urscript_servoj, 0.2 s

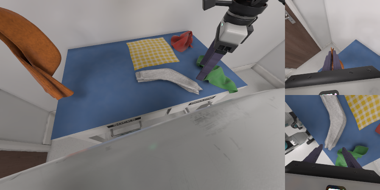R joints 110 79 -88 123 -75 105 2, 336 -345 862, 0 0 -100, 71 -71 0, 84. L joints 148 18 -114 95 106 -107 -67, 457 199 1073, 39 55 -74, 82 -58 0, 6. Torso joints 183. Base. Head -19 58. Camera 135 -22 1138, 50 -17 -85, -32 -95 0
servoj([1.9130, 1.3766, -1.5344, 2.1524, -1.3010, 1.8387, 0.0269]) # right
rq_move(88) # right
servoj([2.5916, 0.3182, -1.9818, 1.6649, 1.8466, -1.8691, -1.1660]) # left
rq_move(243) # left
set_torso([0.183])
set_base([0.000, 0.000, 0.0000])
set_head([-0.3271, 1.0136])

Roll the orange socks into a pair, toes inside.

servoj([2.5973, 0.3172, -1.9948, 1.6644, 1.8177, -1.8789, -1.1751]) # left
rq_move(241) # left
set_base([0.000, 0.000, 0.0001])
